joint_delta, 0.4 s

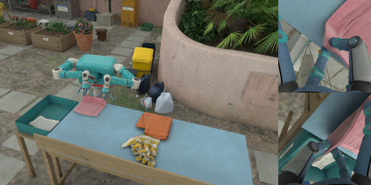R joints 98 27 -68 105 82 -98 105, 415 -2 870, 23 -3 -97, 96 -13 23, 0, tips 0 7 120, 79 0 120, 0 19 121, -79 0 120. L joints 72 62 -46 122 82 -97 -116, 446 218 870, 23 -6 -97, 96 -13 24, 0, tips 0 19 122, 89 0 115, 0 5 123, -87 0 116. Torso joints 288. Base. Camera 2138 767 2095, -83 -10 -54, -16 99 5

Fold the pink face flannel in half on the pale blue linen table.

R497506521436541497434500t500516487i497500501m500475485r503500501 L536466490415538467462499t500485492i494500504m500526480r506500504 B500500500
